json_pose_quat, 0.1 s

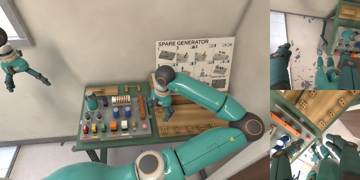R 347 -329 992, 0 0 -100, -76 -65 0, 60, tips 0 -39 145, 12 38 147, -12 38 146. L 507 216 1110, 0 0 -100, 0 -100 0, 126, tips 0 75 145, 12 -74 147, -12 -74 147. Base. Camera -43 -159 1621, 65 -10 -75, -17 -99 -1
{"right": {"position": [0.347, -0.329, 0.992], "rotation": [0.002, 0.908, -0.420, -0.002], "gripper": 0.060, "thumb": [0.000, -0.039, 0.145], "index": [0.012, 0.038, 0.147], "middle": [-0.012, 0.038, 0.146]}, "left": {"position": [0.507, 0.216, 1.110], "rotation": [0.000, 1.000, 0.000, 0.000], "gripper": 0.126, "thumb": [0.000, 0.075, 0.145], "index": [0.012, -0.074, 0.147], "middle": [-0.012, -0.074, 0.147]}, "base": [0.000, 0.000, 0.000]}

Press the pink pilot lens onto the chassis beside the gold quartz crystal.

{"done": true}
